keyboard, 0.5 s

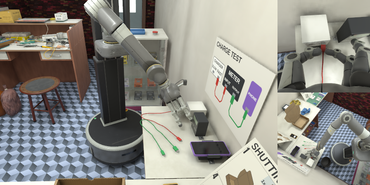R 248 595 796, 60 78 -14, -16 -5 -99, 8, tips 0 -18 158, 30 94 176, 0 13 161, -30 104 173. Base. Camera 644, 0 52 85, 100 0 0

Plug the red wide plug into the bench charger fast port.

> d2 x8 thumb 0 6 -4 middle 0 -8 -7
